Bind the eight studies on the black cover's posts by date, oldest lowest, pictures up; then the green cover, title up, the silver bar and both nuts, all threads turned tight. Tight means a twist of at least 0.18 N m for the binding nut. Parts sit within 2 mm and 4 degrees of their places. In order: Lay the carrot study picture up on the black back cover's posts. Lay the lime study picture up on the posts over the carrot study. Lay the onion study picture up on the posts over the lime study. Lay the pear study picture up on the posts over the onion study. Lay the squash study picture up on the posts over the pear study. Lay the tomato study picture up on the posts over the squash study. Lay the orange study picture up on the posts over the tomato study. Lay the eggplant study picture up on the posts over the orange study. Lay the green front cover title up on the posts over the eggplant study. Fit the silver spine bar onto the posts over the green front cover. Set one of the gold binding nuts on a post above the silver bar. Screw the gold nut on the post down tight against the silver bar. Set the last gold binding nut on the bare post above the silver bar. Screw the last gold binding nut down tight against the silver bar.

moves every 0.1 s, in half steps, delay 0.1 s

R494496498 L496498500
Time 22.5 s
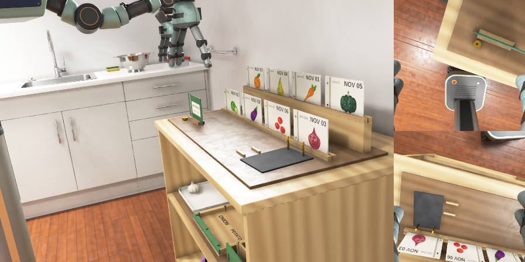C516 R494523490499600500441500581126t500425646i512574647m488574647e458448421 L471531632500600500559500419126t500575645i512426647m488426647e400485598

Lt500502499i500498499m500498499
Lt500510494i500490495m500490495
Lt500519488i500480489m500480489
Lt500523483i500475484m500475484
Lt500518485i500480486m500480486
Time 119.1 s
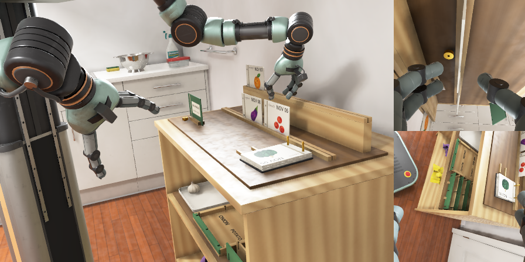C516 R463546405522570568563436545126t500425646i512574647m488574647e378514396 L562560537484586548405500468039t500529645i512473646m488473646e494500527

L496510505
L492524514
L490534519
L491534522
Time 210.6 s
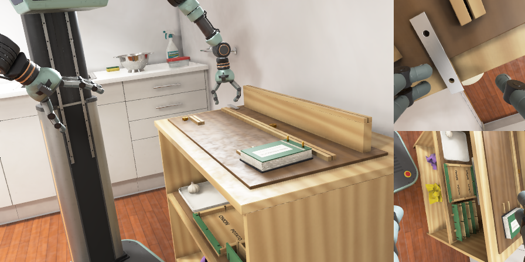C516 R416546487548570553576436515126t500425646i512574647m488574647e335514514 L529588666503600499400504507065t500548646i512467634m488464638e484466649

L524500484502448505500t500491490i500502498m500510495
L520498484503462503500t500487486i500504499m500503498
L510498491501480503500t500489490i500503500m500504500
Lt500491494
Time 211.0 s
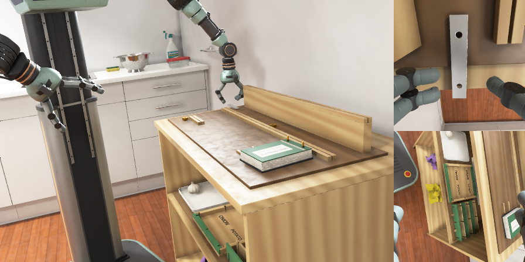C516 R416546487548570553576436515126t500425646i512574647m488574647e335514514 L534588662500600500404500472041t500532631i512474631m488473631e485469647

Lt500494498i500502500
Lt500505504m500501500
Lt500501501i500503499m500503499
L499508497t500497500i500501500m500501500
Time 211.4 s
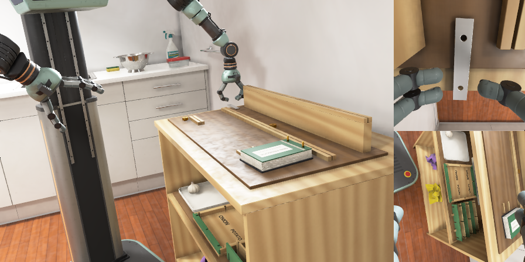C516 R416546487548570553576436515126t500425646i512574647m488574647e335514514 L534588663499600500404500472037t500530631i512476631m488475631e485469647

L499528493t500494498
L497538492i500499500
L498532495t500498499
L497520497
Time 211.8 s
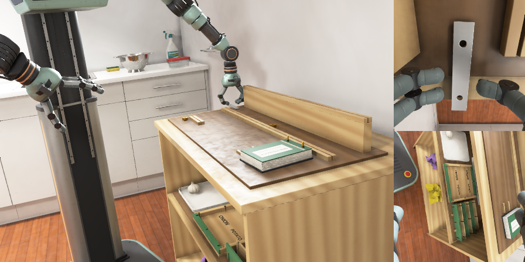C516 R416546487548570553576436515126t500425646i512574647m488574647e335514514 L534594662499600500404499472032t500525630i512477631m488476631e484478642

hold
hold
Lt500496500i500504501m500504500
Lm500505500
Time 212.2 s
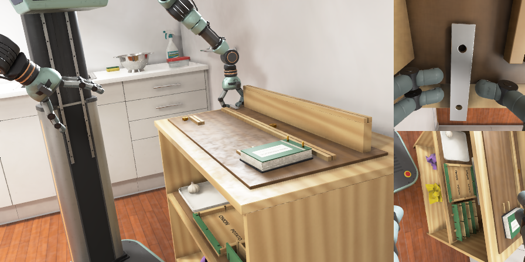C516 R416546487548570553576436515126t500425646i512574647m488574647e335514514 L534596661500600500404500472032t500525629i512476630m488476631e484480641

Lt500496500i500505500m500505500
Lt500497500i500505500m500505500
L496500500t500497500i500505500m500505500
Li500505500m500505500
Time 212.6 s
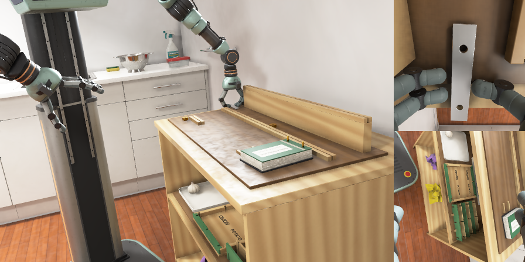C516 R416546487548570553576436515126t500425646i512574647m488574647e335514514 L534596661500600500404500472022t500521629i512480630m488482631e484480641

Lt500497500i500505500m500505500
Lt500497500i500505500m500502500
Lt500501500i500505500m500500499
Lt500500499i500501500m500502499
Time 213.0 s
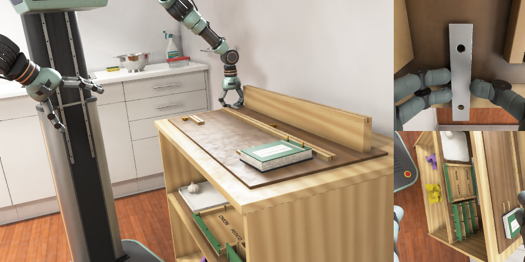C516 R416546487548570553576436515126t500425646i512574647m488574647e335514514 L534596661500600500404500472017t500519630i512485631m488485631e484480641

Lt500498498i500501499m500504498
hold
Lt500496499i500501500
Li500502500
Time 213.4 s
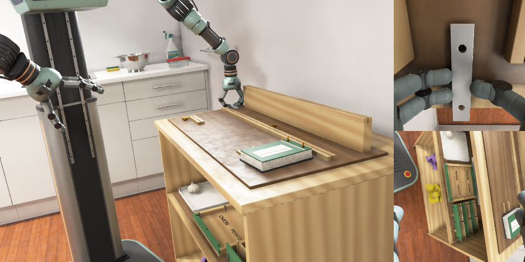C516 R416546487548570553576436515126t500425646i512574647m488574647e335514514 L534596661500600500404500472016t500518629i512485630m488487630e484480641

hold
hold
L499488502
L498476499
L496460494500508500500
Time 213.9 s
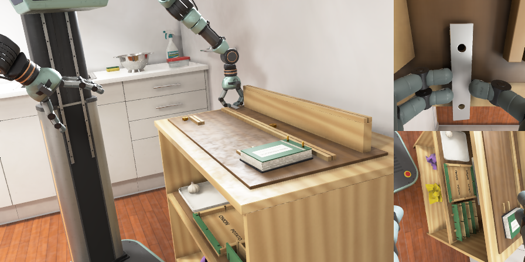C516 R416546487548570553576436515126t500425646i512574647m488574647e335514514 L534594662499600500404500472015t500518629i512486630m488487630e484477643

L489454485499520502500
L476464468499540508500t500497499i500502499m500504499
L470480453497558512500
L476488427495568511500
